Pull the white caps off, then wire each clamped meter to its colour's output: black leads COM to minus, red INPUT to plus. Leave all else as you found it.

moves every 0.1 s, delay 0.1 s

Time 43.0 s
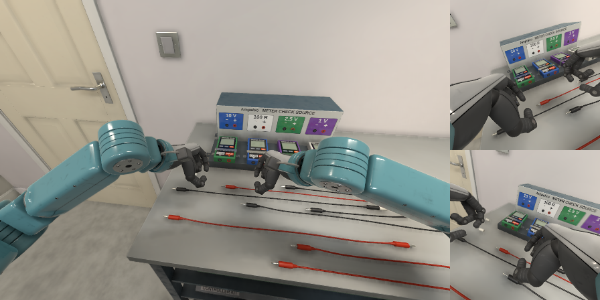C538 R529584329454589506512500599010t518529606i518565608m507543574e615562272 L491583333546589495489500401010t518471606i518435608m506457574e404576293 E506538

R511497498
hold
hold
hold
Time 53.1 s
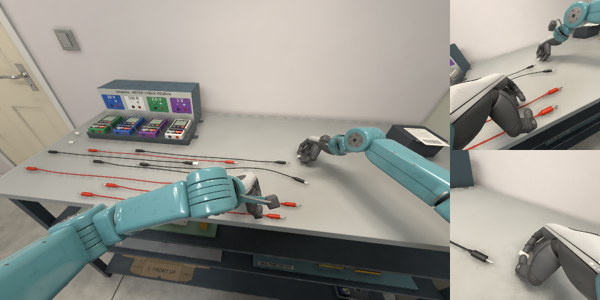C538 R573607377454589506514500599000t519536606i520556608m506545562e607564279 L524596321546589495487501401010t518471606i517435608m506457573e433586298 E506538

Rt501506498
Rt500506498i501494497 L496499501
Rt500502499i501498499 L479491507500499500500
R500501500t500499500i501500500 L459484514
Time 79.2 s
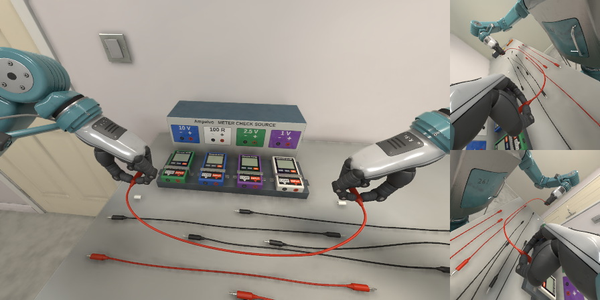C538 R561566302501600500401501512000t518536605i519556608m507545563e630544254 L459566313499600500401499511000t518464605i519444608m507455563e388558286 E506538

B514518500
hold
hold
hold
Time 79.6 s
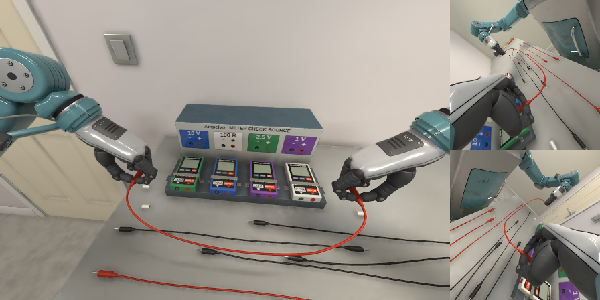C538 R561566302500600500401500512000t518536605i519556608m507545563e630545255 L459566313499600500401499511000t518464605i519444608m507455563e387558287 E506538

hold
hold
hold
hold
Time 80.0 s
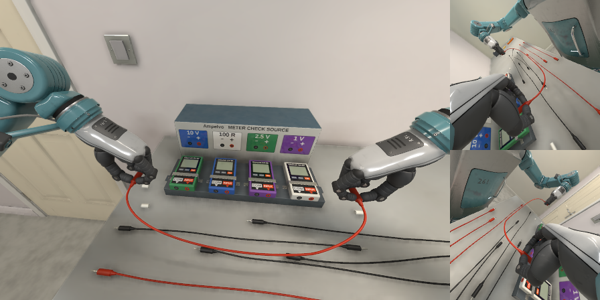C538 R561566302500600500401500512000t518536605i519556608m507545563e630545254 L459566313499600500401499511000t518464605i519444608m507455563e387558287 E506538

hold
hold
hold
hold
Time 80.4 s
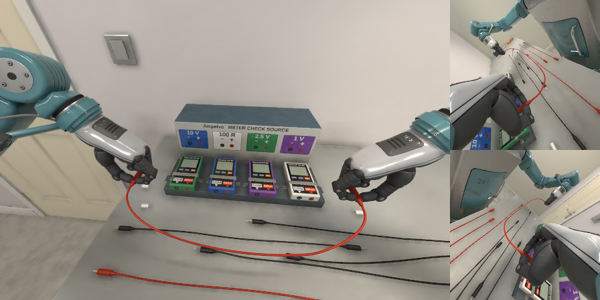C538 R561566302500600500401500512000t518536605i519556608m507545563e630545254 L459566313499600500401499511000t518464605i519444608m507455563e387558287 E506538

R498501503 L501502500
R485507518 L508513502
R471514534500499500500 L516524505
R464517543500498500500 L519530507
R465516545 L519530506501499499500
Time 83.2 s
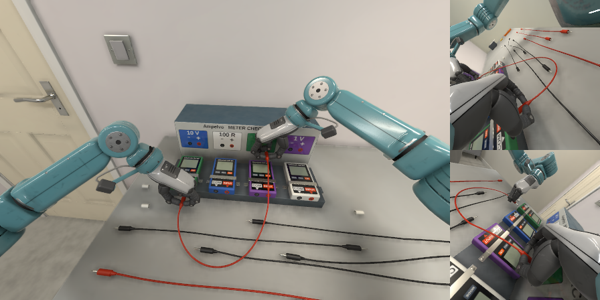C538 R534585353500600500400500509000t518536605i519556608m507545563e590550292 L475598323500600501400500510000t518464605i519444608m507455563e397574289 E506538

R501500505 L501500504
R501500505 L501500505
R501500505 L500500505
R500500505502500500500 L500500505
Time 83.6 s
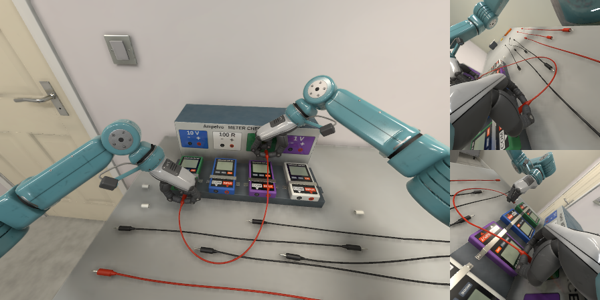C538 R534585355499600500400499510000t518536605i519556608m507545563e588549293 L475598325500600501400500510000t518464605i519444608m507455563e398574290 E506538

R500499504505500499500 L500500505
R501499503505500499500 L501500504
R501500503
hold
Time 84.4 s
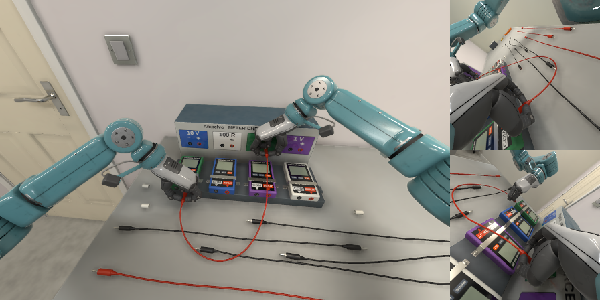C538 R534585357500600506400500509000t519536605i519556608m507545563e589550293 L476598327500600501401500510000t519464605i519444608m507455563e399574291 E506538

R503500510504499500500 L500500511
R502500509504499500500 L500501510
R503500511504500500500 L499500511500500500500
R504501512504500500500 L499501513
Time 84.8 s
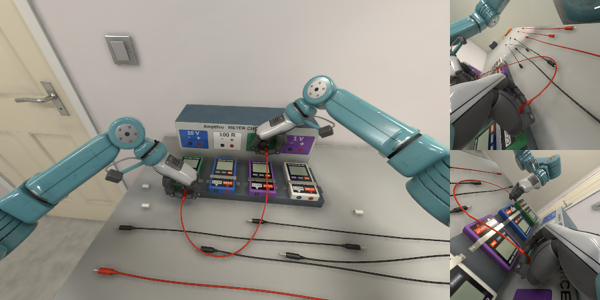C538 R535585360500599511400500507000t520536605i519556608m507545563e588550294 L476598329500600500401500511000t519464605i519444608m507455563e401574293 E506538

R504501511 L499501512
hold
hold
R503501505 L499501506
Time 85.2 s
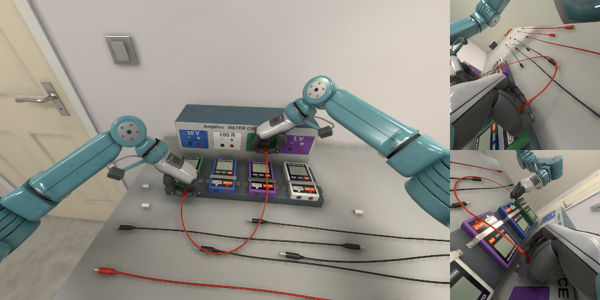C538 R535585361500599513400500506000t520536605i519556608m506545563e588550294 L476598330500600500401500511000t520463605i519444608m507455563e402573294 E506538

R502501503 L498501504
R502501501t498513493i503486491 L498501502
R502501500t498510495i502489494 L498501501t500490495i502511494
Rt500504498i501496498 Lt501497498i501504498
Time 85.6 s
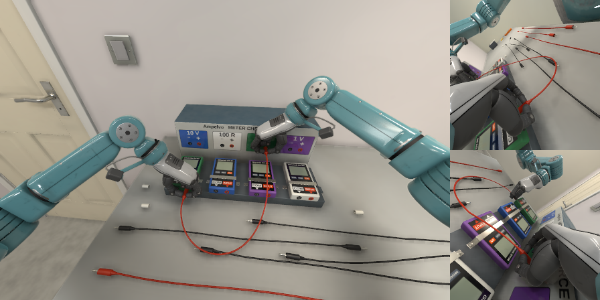C538 R535585360500599514400499507000t519536605i518556608m507545563e590550293 L476598329500600500401500511000t519463605i519444608m507455563e401573292 E506538

Rt501499500i500501500 Lt501501500i500499500
Rt501498500 Lt501502500
Rt501498500i500501500 Li500499499
Rt501497501i500502500 Lt500503501i500499500
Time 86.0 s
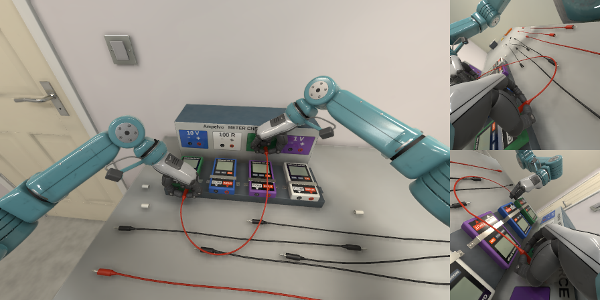C538 R535585360500599513400499507002t520535605i518559608m507545563e590550293 L476598329500600500401500511002t520465605i518442608m507455563e401573292 E506538

Rt500495501i499506499m500500502 Lt500506501i499494499m500500502
Rt499496501i499506499m500499506 Lt499505502m500501506
Rt498498500m500499504 Lt499502500i499494499
Ri500501500m500499508 Li500498500m500501508
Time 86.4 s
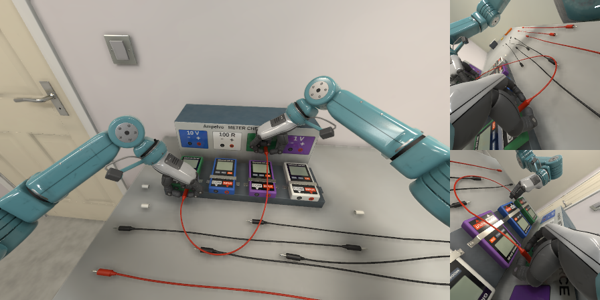C538 R535585360500599513400499507008t519531606i518565607m506544567e590550293 L475598329500600500401500511009t519470606i518435607m507456568e401573292 E506538

Rt498500500m500500507 Lt499500500i500500501m499500506
Rm500500508 Lt499500500
Ri500499500m500501506 Li500501500m500500502
Rm499501505 Lm500500501
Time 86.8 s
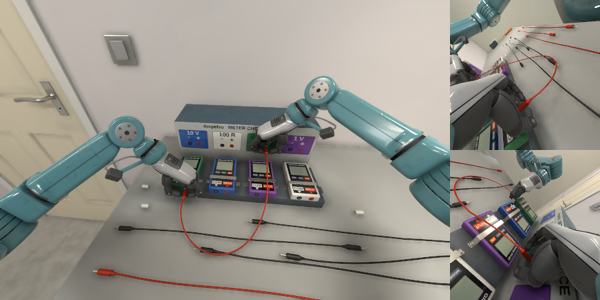C538 R535585360500599513400499507008t518531606i518564608m506543575e590550293 L475598329500600500401500511009t518470606i518435608m506457573e401573292 E506538

R500498499 L500498499m500500501
R501488492500502500500 L498488494500499500500
R503479484500505500500t500499500i500501500m500500499e520491492 L495478489500496500500t500501500
R511480480500511500500m500500498e530491486 L491477491500489500500
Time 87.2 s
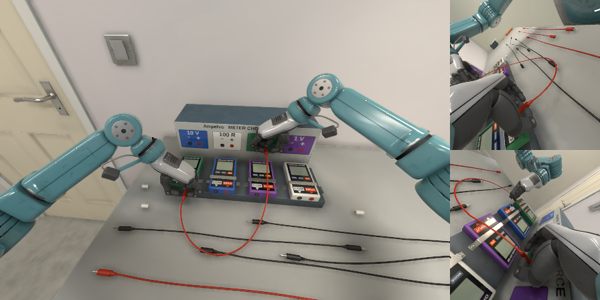C538 R536581356501599514401499511008t517530606i518564608m506544578e594549291 L474594327500600500400500508009t518470606i518436608m506457574e399571292 E506538

R519487479499518500500 L486482497501482500500
R528494479499525501500m500500498 L480487504501476501500
R532498479499530501500m500500498 L477490508501471501500
R534500479499532501500 L476491510501469501500
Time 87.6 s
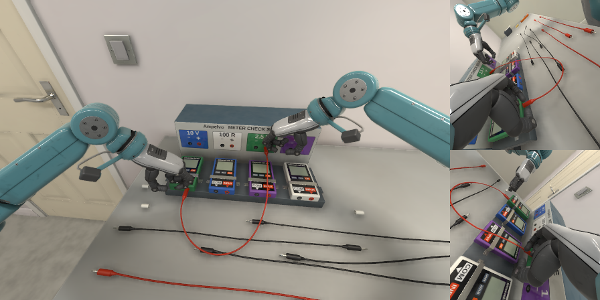C538 R548577346505599512413499549010t517530606i518565608m506544575e610547280 L465587329498600502405499469009t518470606i518436608m506457574e390568286 E506538

R534500479499533501500 L476491510502468501500
R535501479498533501500 L476491510502468502500
R535501479498532501500 L476491510501469502500
R534500480499532501500e521493472 L476492511501469501500
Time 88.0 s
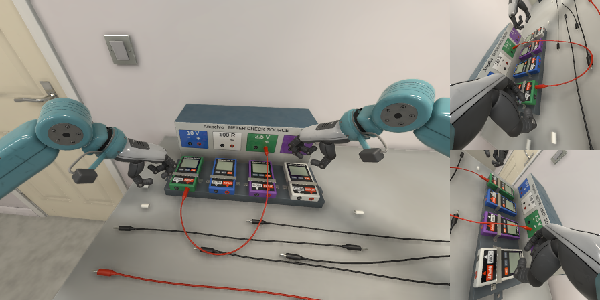C538 R561578338508599507440499580010t517530606i518565608m506544575e623546267 L456584332496600502425498434009t518470606i518436608m506457574e384563281 E506538

R534500480499532501500 L475492511502468501500
R535500479499533501500 L476491511502468501500
R535500479499533501500 L476490511502468502500
R535500480499532500500 L476491510501469502500e501493504
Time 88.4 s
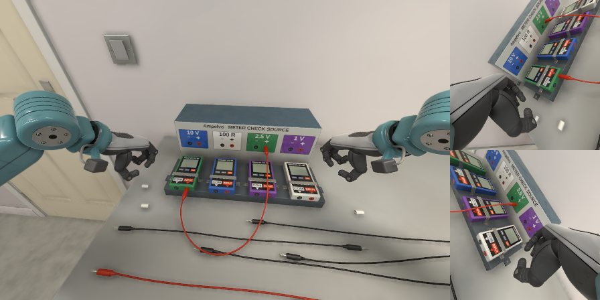C538 R576577329509600503483499599010t517530606i518565608m506544575e629544256 L446580337493600502462499407009t518470606i518436608m506457574e382561280 E506538

R532500481499530500500 L478492509502471501500
R520500488499519500500 L486495506501481501500
R507501496499507500500 L495499502
hold
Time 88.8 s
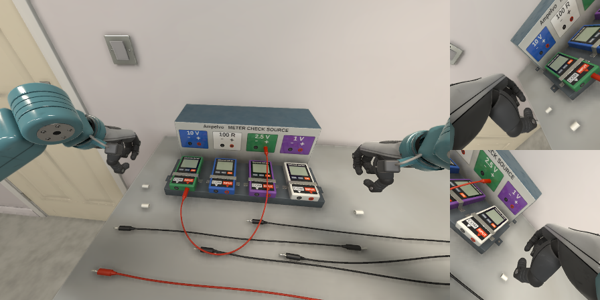C538 R585578324509600499512500599010t517530606i518565608m506544575e631543251 L440578340492600501490500401009t518470606i518436608m506457574e383559282 E506538

R499500500500500500500
hold
hold
B499500500
B491501500
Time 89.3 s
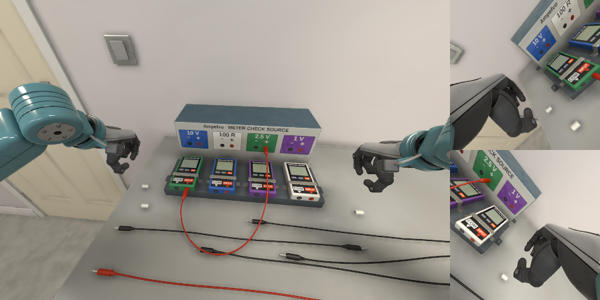C538 R585578324509600499512500599010t517530606i518565608m506544575e631543251 L440578340491600501489500401009t518470606i518436608m506457574e383559281 E506538

B477504500
B462507500
B451509500
B447509500
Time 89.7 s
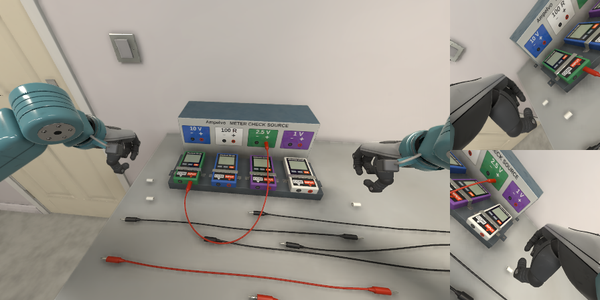C538 R585578324509600499512500599010t517530606i518565608m506544575e630543248 L440578340491600501489500401009t518470606i518436608m506457574e382559278 E506538

B449509500
B457508500
B469505499
B485502500
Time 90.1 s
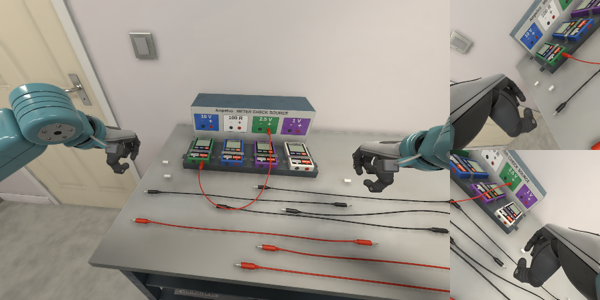C538 R585577324509600499512499599010t517530606i518565608m506544575e631544250 L440578340491600501489501401009t518470606i518436608m506457574e383559281 E506538

hold
hold
hold
hold
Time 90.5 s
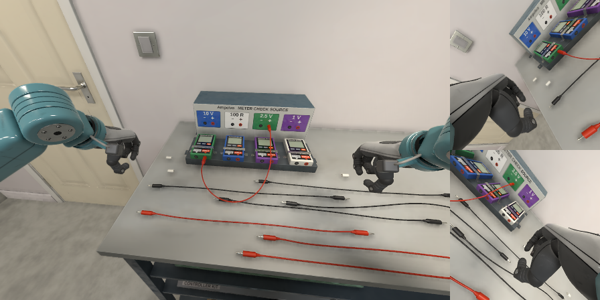C538 R585578323509600499512500599010t517530606i518565608m506544575e631543251 L440578340491600501489500401009t518470606i518436608m506457574e383559281 E506538

hold
hold
L506521505500499500500
L511540509500497500500
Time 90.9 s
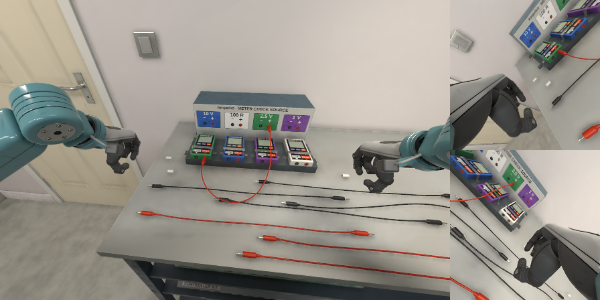C538 R585578324509600499512500599010t517530606i518565608m506544575e631543251 L440578340491600501489501401009t518470606i518436608m506457574e384561282 E506538

L513546511500497500500
L511539510500497500500
L508527506
L505517503
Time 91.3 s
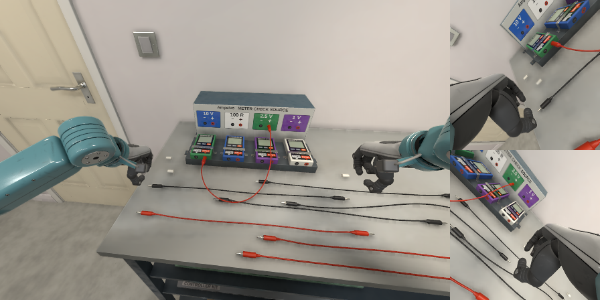C538 R585578324509600499512500599010t517530606i518565608m506544575e631543251 L445596344491600500494500400009t518470606i518436608m506457574e387569283 E506538

L502508502
hold
hold
hold
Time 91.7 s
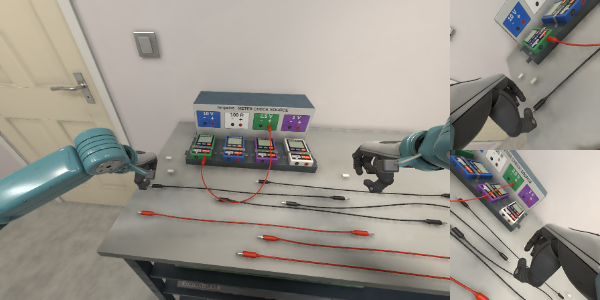C538 R585578324509600499512500599010t517530606i518565608m506544575e631543251 L446599345491600501494500400009t518470606i518436608m506457574e388570282 E506538

hold
hold
hold
L499499501
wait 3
L509509499
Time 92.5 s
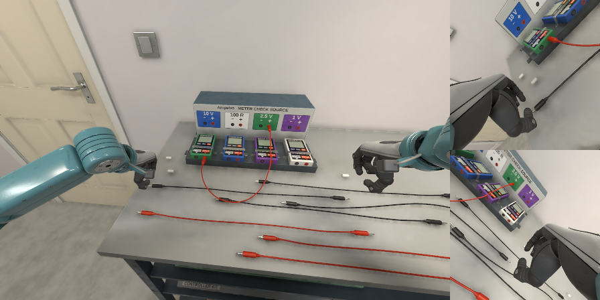C538 R585578324509600499512500599010t517530606i518565608m506544575e631543251 L445599345491600501494500400009t518470606i518436608m506457574e388569282 E506538

L517518498
L516520498500500501500
L509516499t500497500i500503500
L504509500t500495500i501505500
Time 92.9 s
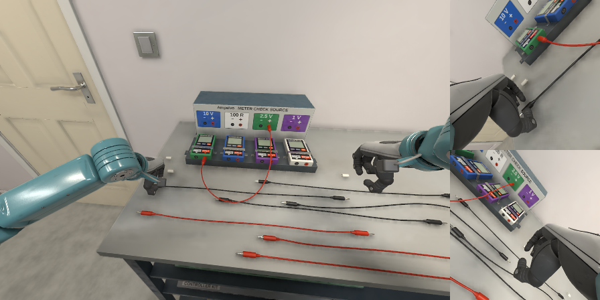C538 R585578324509600499512500599010t517530606i518565608m506544575e631543251 L451606344490600501494500400009t518470606i518436608m506457574e392574284 E506538

L502504500
L500502500i501505500
Li500504500
Lt500499500
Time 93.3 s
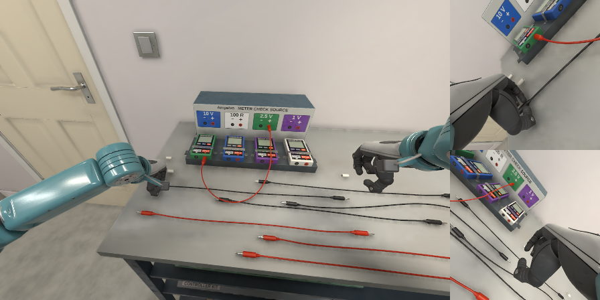C538 R585578324509600499512500599010t517530606i518565608m506544575e631543251 L451607344490600501494500400002t518466606i519442608m506457574e392574284 E506538

Lt500501499i500502499
L500502500t501495496i501506496m500500498
Lt501489493i502511493m500500497
Lt501487493i502512493m500500497
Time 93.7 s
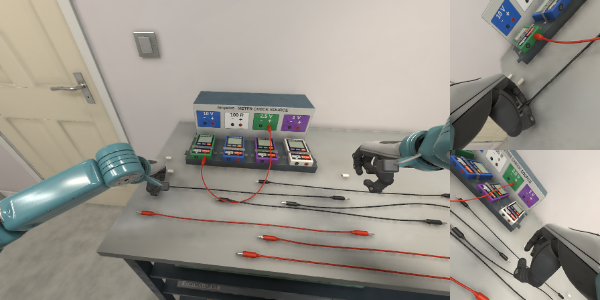C538 R585578324509600499512500599010t517530606i518565608m506544575e631543251 L451607344490600501494500400000t518465605i519444606m506457572e392574284 E506538

Lt501487494i502512494m500500497
Li502513494m500500497
Lm500500497
Li499512493m500500497
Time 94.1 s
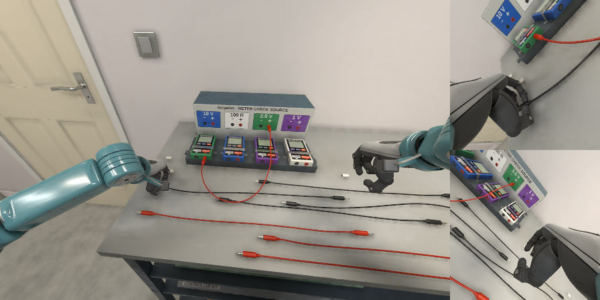C538 R585578324509600499512500599010t517530606i518565608m506544575e631543251 L451607344491600501494500400000t517464605i520444607m506457569e392574284 E506538

hold
Lt503487494i503513492m500500497
L500499500
L499488500m500500497
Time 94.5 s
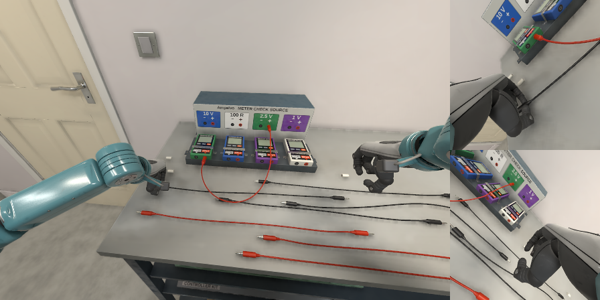C538 R585578324509600499512500599010t517530606i518565608m506544575e631543251 L451607344491600501494500400000t517464605i519444608m506457565e392574284 E506538

L500474500
L500466500e501485510
L500465500m500499499
R500501501 L497467499
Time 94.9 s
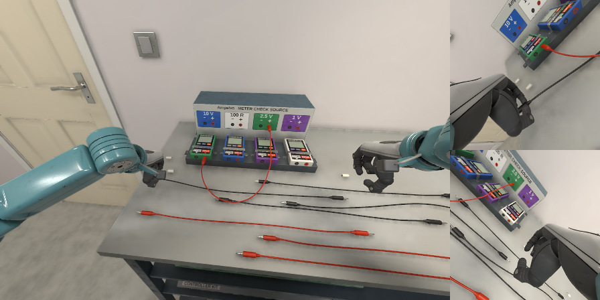C538 R585577324509600499512500599010t517530606i518565608m506544575e631543251 L451594344491600501494500400000t518464605i519444608m506456563e392569287 E506538

R499504503500499500500 L495469498
R497509506500498500500 L489473495
R496513510500497500500 L483478491500501500500
R494519515500495500500 L474485487500503500500
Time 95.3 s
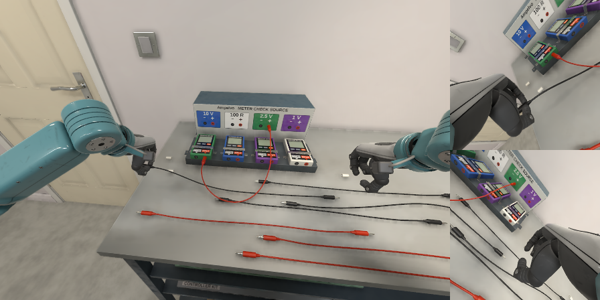C538 R584582327509600499508500600010t517530606i518565608m506544575e631545253 L446582341491600501492500400000t518464605i519444608m506456563e390564287 E506538

R493522517500494500500 L470491484
R494520515500495500500 L473496486499502500500
R497514511500497500500 L481499490
R498508506 L490500495
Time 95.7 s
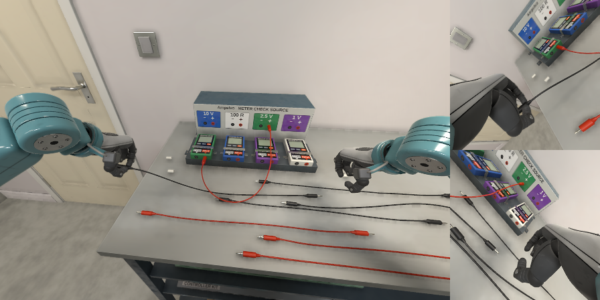C538 R582589332509600499502500600010t517530606i518565608m506544575e629548256 L436580337491600501490500401000t518464605i519444608m506456563e380560277 E506538

hold
R500500500 L500500500
hold
L500500500500501500500
L500500500
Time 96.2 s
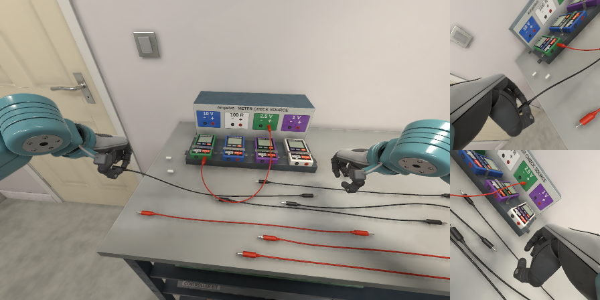C538 R581589333509600500502500600010t517530606i518565608m506544575e628549257 L435580336491600501490500401000t518464605i519444608m506456563e379559276 E506538

hold
hold
R500500501
hold
hold
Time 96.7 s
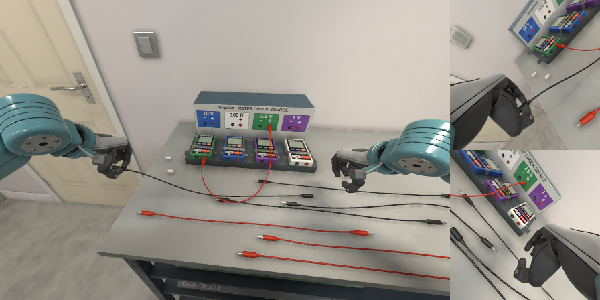C538 R581589333509600500502500600010t517530606i518565608m506544575e628549257 L435580336491600501489500401000t518464605i519444608m506456563e379559276 E506538

hold
R482513501500499500500 Lt502488494i503514490m500499500
R466525502
R466525502
R477516502
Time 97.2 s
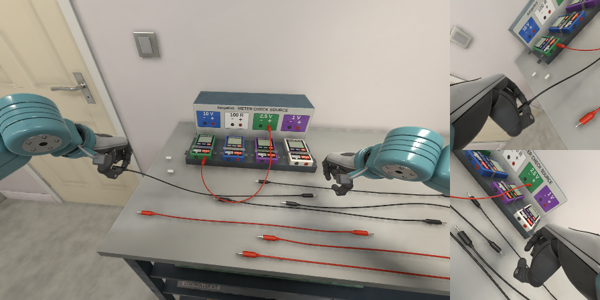C538 R573596334509600499501500600010t517530606i518565608m506544575e624553263 L435580336491600501489500401000t518464605i519444608m506455563e379559276 E506538

R489508500
hold
hold
hold
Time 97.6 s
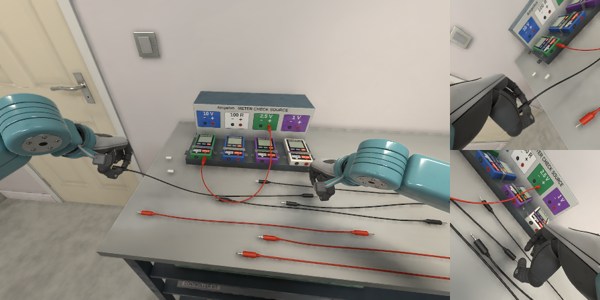C538 R568599334509600500501500600010t517530606i518565608m506544575e623554265 L435580336491600501489500401000t518464605i519444608m506455563e379559276 E506538

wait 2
R492509500500499500500e497501504
R484518500
R485519501
R491515500t500503500i500497500
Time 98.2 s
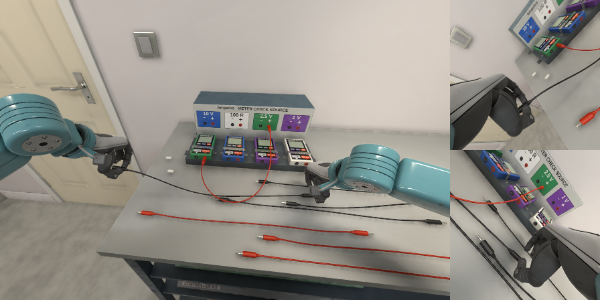C538 R564604334509600500500500600010t517530606i518565608m506544575e620556268 L435580336491600501489500401000t518464605i519444608m506455563e379559276 E506538

R497509500t500505500i500495500
R499504500
R500502500i500495500
Ri500495500
